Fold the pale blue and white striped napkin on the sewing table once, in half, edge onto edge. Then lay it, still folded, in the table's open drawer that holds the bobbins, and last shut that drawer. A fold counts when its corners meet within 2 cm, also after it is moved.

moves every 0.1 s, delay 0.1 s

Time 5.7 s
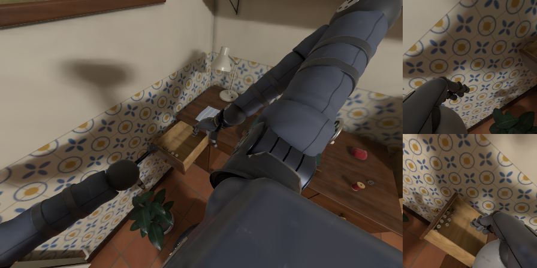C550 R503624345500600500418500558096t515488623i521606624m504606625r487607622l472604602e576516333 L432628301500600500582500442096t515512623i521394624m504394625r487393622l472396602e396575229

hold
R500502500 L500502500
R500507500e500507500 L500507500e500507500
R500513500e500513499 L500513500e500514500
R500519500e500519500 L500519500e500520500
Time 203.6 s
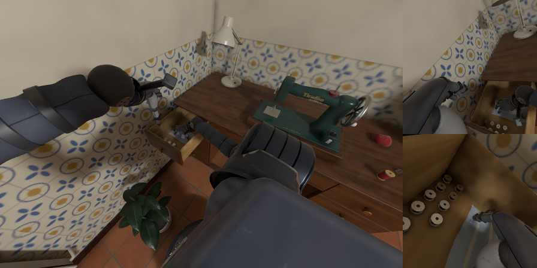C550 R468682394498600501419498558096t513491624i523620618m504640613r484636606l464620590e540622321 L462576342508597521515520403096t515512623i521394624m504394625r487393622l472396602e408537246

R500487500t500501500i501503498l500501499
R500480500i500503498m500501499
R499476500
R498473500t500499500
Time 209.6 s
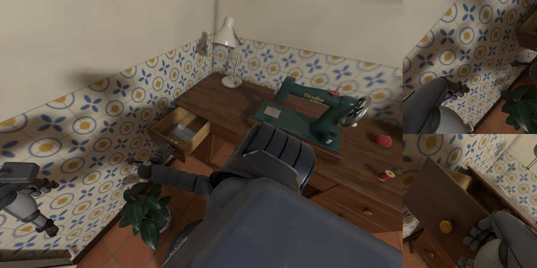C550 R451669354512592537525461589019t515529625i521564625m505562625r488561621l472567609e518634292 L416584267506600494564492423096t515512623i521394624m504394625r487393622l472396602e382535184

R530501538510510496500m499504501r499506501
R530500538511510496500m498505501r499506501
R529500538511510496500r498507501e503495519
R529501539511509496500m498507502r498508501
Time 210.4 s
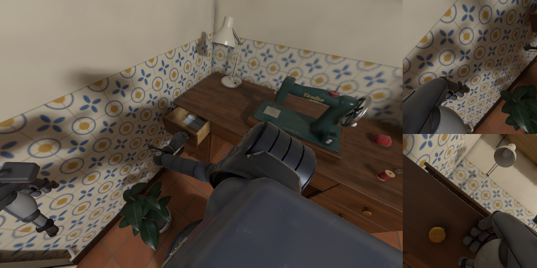C550 R473670385536573559537431562017t515529625i521564625m504559623r487564621l472567609e516630306 L416584267506600494564492423096t515512623i521394624m504394625r487393622l472396602e382535184

R526499533503503499500m499513504r499508502
R525499532m499514504
R524499531m499515504
R522498528m499515504r499505501
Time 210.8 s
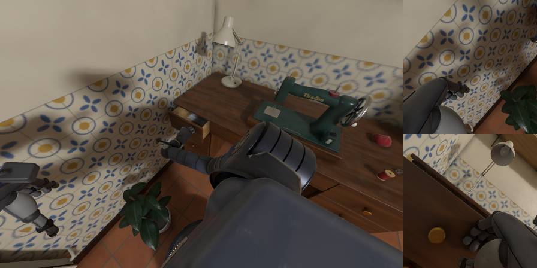C550 R480670396538571560538429559018t515529625i521564625m504560624r487567622l472567609e517628310 L415584267506600494564492423096t515512623i521394624m504394625r487393622l472396602e382535184

R519498524m499515504
R517498521m499516503r500503500
R516498519r500502500
R515498519m499516503r500501500
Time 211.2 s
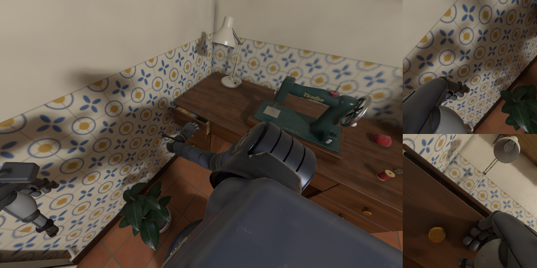C550 R486670404538571560538429559019t515529625i521564625m504562625r487568622l472567609e520626314 L415584267506600494564492423096t515512623i521394624m504394625r487393622l472396602e382535184

R514498517m499516503
R512498514m499517503r500499500
R510498512
R510497512r500498500
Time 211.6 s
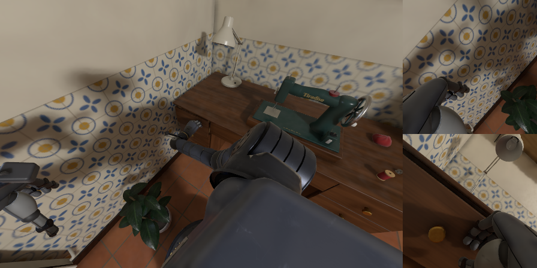C550 R490670409538571560538429559019t515529625i521564625m504562624r487568622l472567609e521625317 L415584267506600494564492423096t515512623i521394624m504394625r487393622l472396602e382535184

R510498512m498518504r500498500
R510498511
R510498511r500499499
R509497510m499519504
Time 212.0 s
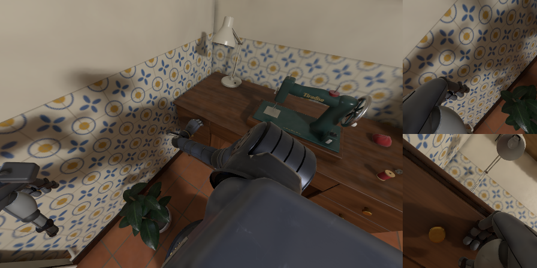C550 R492670412538571560538429559019t515529625i521564625m504563625r487566622l472567609e521625318 L415584267506600494564492423096t515512623i521394624m504394625r487393622l472396602e382535184

R508497508
hold
Rm499519504
hold
Rm499520504
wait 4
Rm498520504
Rm498521504
hold
hold
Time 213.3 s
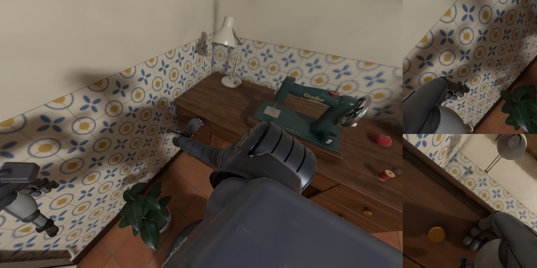C550 R493670413538571560538429559019t515529625i521564625m504564625r487565621l472567609e521624319 L416584267506600494564492423096t515512623i521394624m504394625r487393622l472396602e382535184

hold
hold
Rm499521503
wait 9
Rm499522503
hold
hold
hold
hold
hold
hold
hold
hold
Rm498522504
hold
hold
hold
hold
hold
Rm499522503
hold
hold
hold
hold
hold
hold
Rm499521503
hold
hold
hold
hold
Rm498521503
hold
hold
hold
hold
hold
Rm499522503
hold
hold
hold
hold
hold
hold
hold
R501495499t500493500i500507500m499530502r500507500l500507500
R495492490t500487500i500513500m499536500r500512500l500512500
R486489478i500511500m499534498
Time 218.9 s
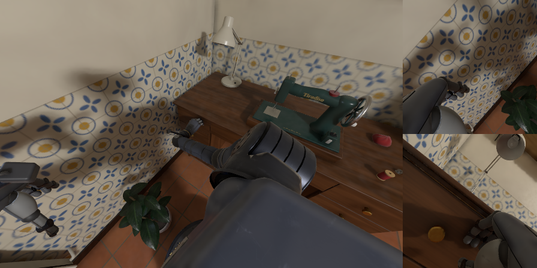C550 R491669410538570560538429559038t515523625i521571625m504581627r487572621l472574609e522625318 L415584267506600494564492423096t515512623i521394624m504394625r487393622l472396602e382535184

R477487468
R472487461m500495500
R472487461m501481501
R478490470m501479501
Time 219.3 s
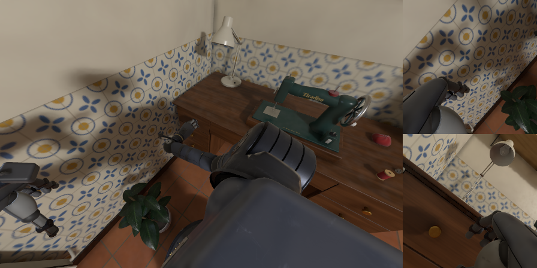C550 R482664397538571560538429559054t515517625i521577625m503595625r487577621l472579609e521628312 L415584267506600494564492423096t515512623i521394624m504394625r487393622l472396602e382535184

R486494481m501486500
R494497491
hold
hold
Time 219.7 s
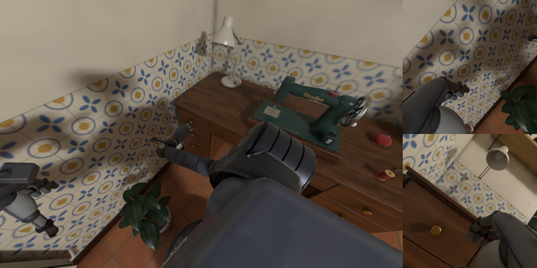C550 R476661390538571560538429559046t515516625i521577625m504577626r487577621l472579609e518629308 L415584267506600494564492423096t515512623i521394624m504394625r487393622l472396602e382535184

hold
hold
hold
hold
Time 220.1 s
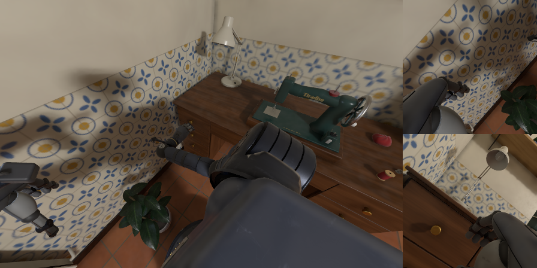C550 R476661390538571560538429559046t515516625i521577625m504577626r487577621l472579609e518629308 L415584267506600494564492423096t515512623i521394624m504394625r487393622l472396602e382535184

hold
hold
hold
hold
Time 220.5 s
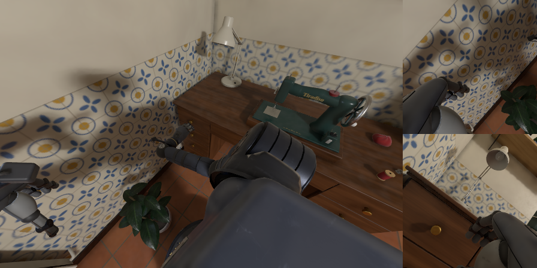C550 R476661390538571560538429559046t515516625i521577625m504577626r487577621l472579609e518629308 L415584267506600494564492423096t515512623i521394624m504394625r487393622l472396602e382535184

done
